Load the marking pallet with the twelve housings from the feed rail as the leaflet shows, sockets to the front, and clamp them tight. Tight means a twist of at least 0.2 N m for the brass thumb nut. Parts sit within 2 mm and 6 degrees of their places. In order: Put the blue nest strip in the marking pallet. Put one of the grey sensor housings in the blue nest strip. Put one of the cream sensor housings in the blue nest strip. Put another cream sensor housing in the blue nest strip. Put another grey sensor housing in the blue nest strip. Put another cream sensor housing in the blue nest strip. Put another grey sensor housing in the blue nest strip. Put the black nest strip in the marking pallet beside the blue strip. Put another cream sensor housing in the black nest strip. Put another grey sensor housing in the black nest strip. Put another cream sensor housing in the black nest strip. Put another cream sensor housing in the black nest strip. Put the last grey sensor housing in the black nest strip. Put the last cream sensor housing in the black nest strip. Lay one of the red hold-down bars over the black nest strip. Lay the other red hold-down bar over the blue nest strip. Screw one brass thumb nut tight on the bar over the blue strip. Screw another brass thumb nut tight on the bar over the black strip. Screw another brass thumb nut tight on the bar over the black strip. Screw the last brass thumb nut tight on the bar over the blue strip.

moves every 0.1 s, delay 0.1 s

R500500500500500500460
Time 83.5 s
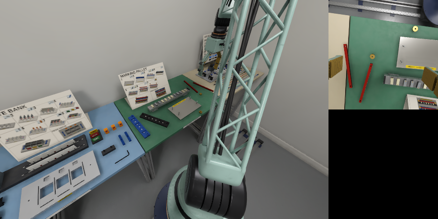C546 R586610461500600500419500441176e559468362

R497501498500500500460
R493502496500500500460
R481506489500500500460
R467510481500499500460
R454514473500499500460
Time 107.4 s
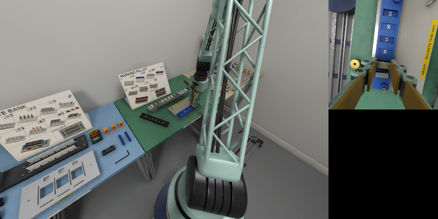C546 R561664428499600500438500578033e553475372

hold
hold
R499500500500499500500
R499501499
R499503500
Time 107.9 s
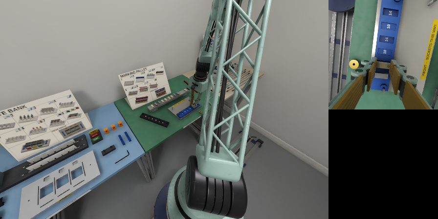C546 R561665428499600500437500578033e553475374

R500505500
R500504500
R500502500
R500501500
hold
hold
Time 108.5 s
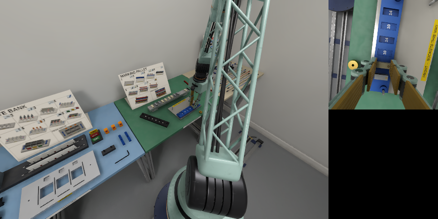C546 R561666428500600500437500578033e553476375

R500501500500500500512
hold
hold
hold
R500497500
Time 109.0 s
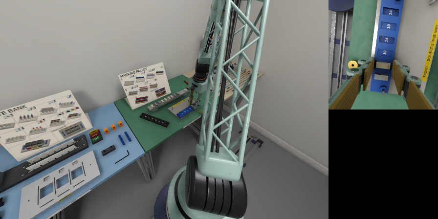C546 R561666428500600500437500578045e553477375

R500493500
R499485501
R496477502
R486476508
R472483517
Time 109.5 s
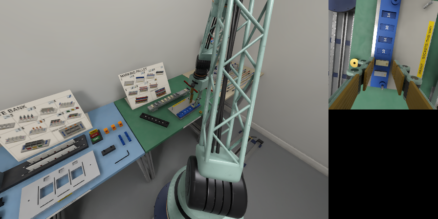C546 R560661428500600500437500578045e551473371

R458492527499501500500
R449498533
R444500535500501500500
R442501536501501500500
R445501533501502501500
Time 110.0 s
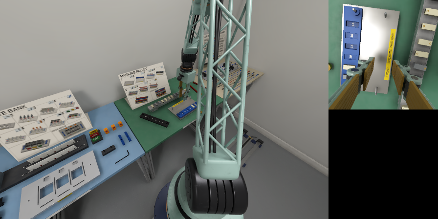C546 R536656443501600499439502579045e537475374

R451502530
R464504522
R479508513
R491512506
R498514502
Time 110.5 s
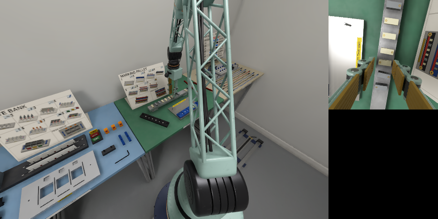C546 R518658455502600499440502580045e524481381

R500512500
R501507499
hold
hold
R500500500
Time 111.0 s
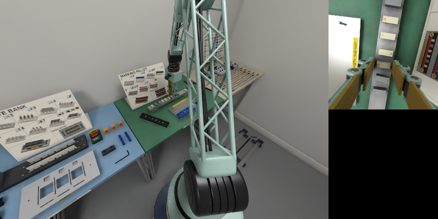C546 R517662455500600500440500580045e524484384

hold
hold
R500500500500500500481
hold
hold
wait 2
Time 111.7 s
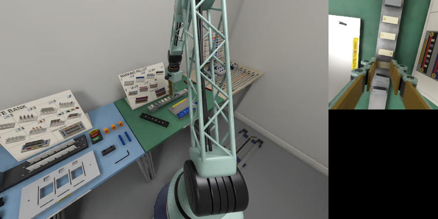C546 R517662455500600500440500580033e524484384

hold
R500497500
R500493500500500500504
R500487500
R500483499500499500500
